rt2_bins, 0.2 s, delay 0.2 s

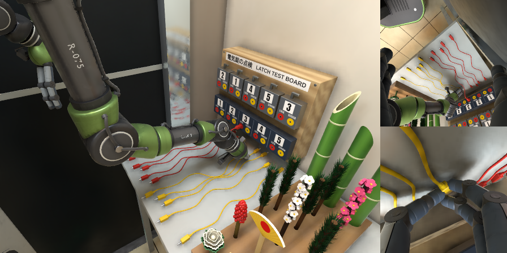R 377 -641 798, 65 -36 -67, 68 66 31, 0, tips 0 -7 144, 12 14 147, -12 2 145. L 309 -91 1113, 8 -21 -97, 96 -26 14, 126, tips 0 75 145, 12 -74 147, -12 -74 147. Base. Camera -282 -404 1370, 83 -4 -56, -5 -100 0

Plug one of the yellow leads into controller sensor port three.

0 126 132 134 128 128 121 255 128 124 133 128 129 129 128 132 131 128 128 128 128 128 128 0 128 128 128 128 128 128 128 128 128 128 128 128
